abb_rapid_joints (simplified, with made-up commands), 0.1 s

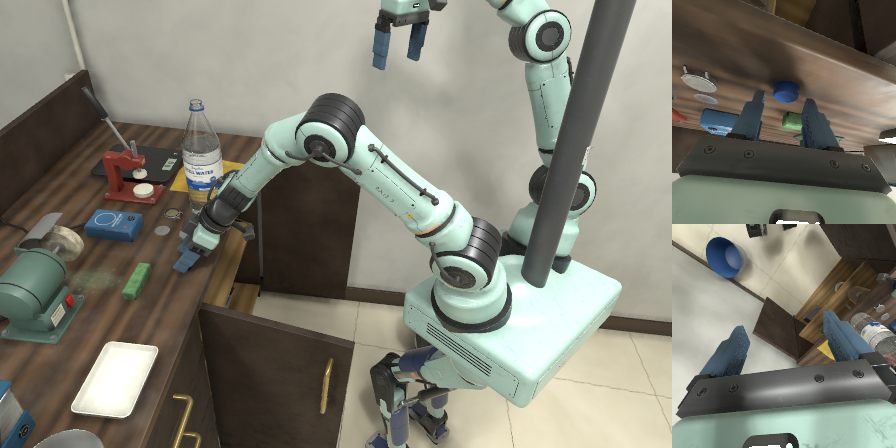R joints -52 27 -2 50 -19 113 42, 296 31 1219, 0 0 -100, 0 100 0, 94. L joints 23 30 -4 98 -88 25 102, 425 496 808, 34 47 -82, -82 58 0, 48. Torso joints 291. Camera -327 770 1548, 55 -54 -63, -65 -76 8
T_ROB_R: MoveAbsJ [-52.1,26.5,-2.2,49.9,-19.5,112.8,42.5], v10, fine, tool0;
T_ROB_R: g_MoveTo 94.0;
T_ROB_L: MoveAbsJ [22.5,29.8,-3.9,98.2,-88.1,24.9,102.2], v10, fine, tool0;
T_ROB_L: g_MoveTo 47.5;
Set_torso [291.4];

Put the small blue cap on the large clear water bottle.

T_ROB_L: MoveAbsJ [22.4,31.0,-4.5,97.9,-90.3,24.3,104.7], v80, fine, tool0;
